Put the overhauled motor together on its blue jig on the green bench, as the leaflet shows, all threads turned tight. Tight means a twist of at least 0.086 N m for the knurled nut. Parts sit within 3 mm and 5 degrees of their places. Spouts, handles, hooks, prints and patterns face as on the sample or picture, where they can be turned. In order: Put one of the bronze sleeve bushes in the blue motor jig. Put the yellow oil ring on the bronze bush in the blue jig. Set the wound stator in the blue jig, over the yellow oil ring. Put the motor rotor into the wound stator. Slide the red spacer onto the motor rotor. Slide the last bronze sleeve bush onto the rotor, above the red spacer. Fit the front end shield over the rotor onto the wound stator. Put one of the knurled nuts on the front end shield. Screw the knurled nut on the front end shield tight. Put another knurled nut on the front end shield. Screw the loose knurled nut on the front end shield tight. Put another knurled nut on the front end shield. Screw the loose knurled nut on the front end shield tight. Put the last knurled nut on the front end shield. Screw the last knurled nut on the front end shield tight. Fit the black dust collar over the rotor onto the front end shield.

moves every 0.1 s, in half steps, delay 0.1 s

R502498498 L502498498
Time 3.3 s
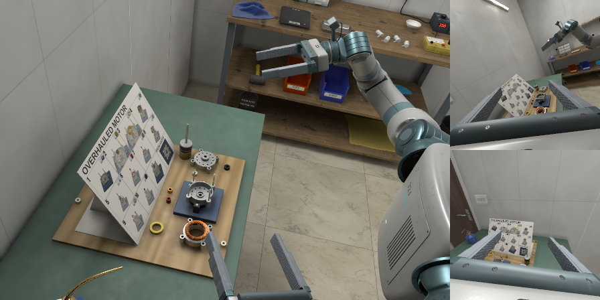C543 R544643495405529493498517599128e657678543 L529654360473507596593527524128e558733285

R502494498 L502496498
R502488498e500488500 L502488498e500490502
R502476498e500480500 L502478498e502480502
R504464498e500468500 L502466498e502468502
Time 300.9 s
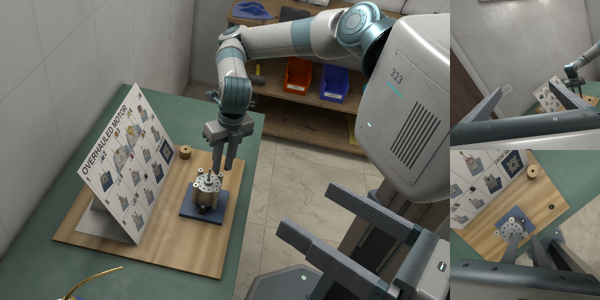C543 R525703450500600500586500550029e531649533 L539597334425507565565527571128e605675288

hold
B499500500
B493496500
B480490500
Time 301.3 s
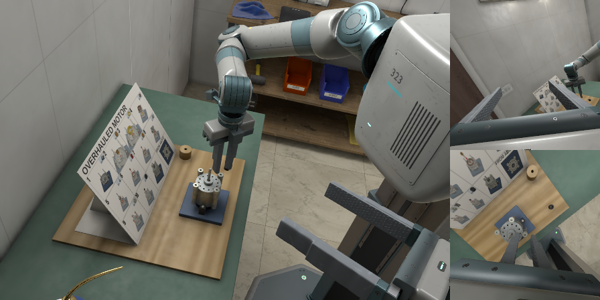C543 R525703450501600501586499550029e532649533 L539597334425507565565526571128e606675289

B466484500
R509496509498500502500 B455479501
B449475501
B447474500
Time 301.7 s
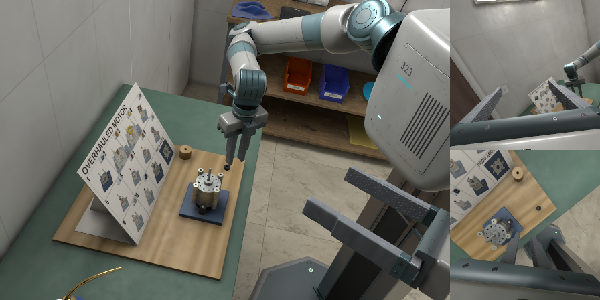C543 R539702464500600500586500550029e545649547 L554597348425507565565527571128e620675302

B451477500
B459481500
B471486500
B485492500
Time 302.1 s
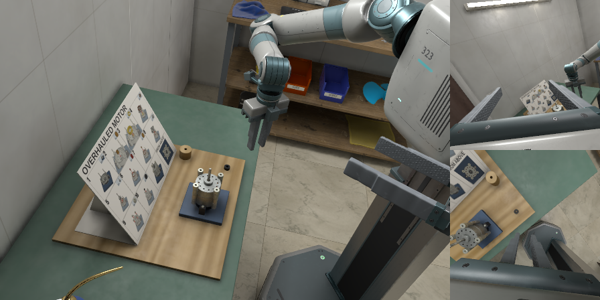C543 R553703479500600500586500550029e559649561 L568597363425507565564527572128e633675317

hold
hold
hold
hold
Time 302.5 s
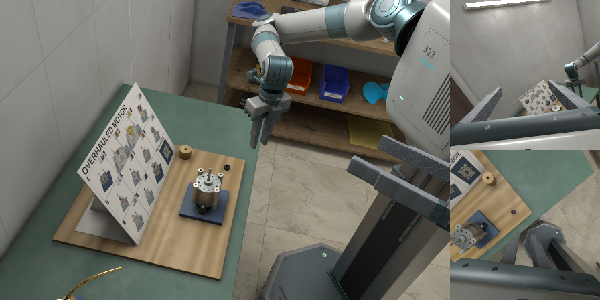C543 R552703478500600500586500550029e559649562 L567598362425507565565526572128e634675317

hold
hold
hold
hold
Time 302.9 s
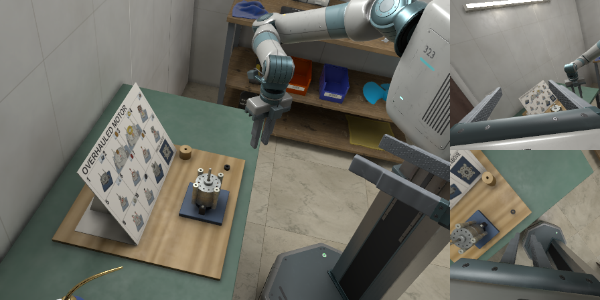C543 R554703479500600500586500550029e559649562 L568597364425507565564527572128e634675317

R500500498
hold
hold
R502498502500498500500
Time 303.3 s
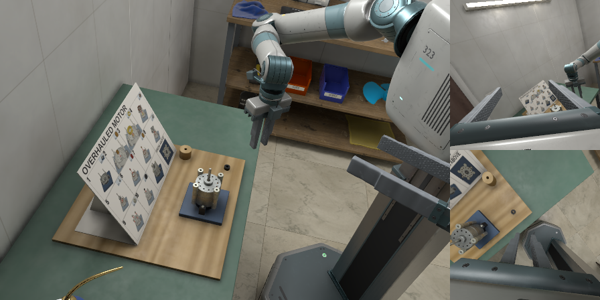C543 R553703479500600500586500550029e559649562 L568597363425507565565527572128e634675317

R496498504504486502500
R489500507507470505500
R479510510513444511500
R469522513516422517500
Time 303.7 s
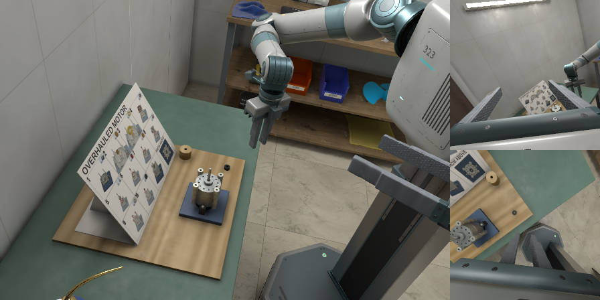C543 R551703480497600503578500563029e558649561 L568597363425507565565527572128e634675317

R461534514518404522500
R455540514517394527500
R453546512513388531500e511470535
R453546510507386533500
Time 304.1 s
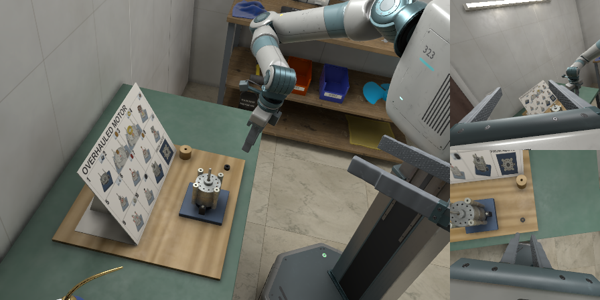C543 R544710482480598506529500596029e558647562 L568597363425507565565527572128e634675317

R453548508501386534500
R456548506495388533500
R460550502491392531500
R466550501488400527500
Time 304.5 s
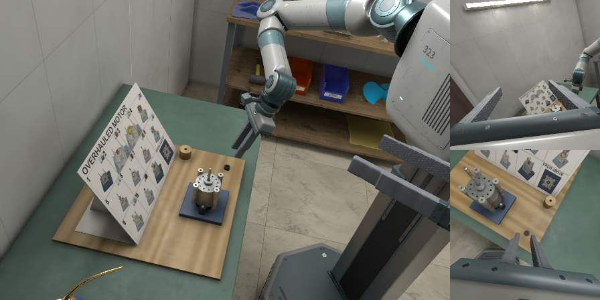C543 R536719483464592486465500593029e565638574 L568597363425507565565527572128e634675317

R476546500488420521500
R484536499489442515500
R494522499493468509500
hold
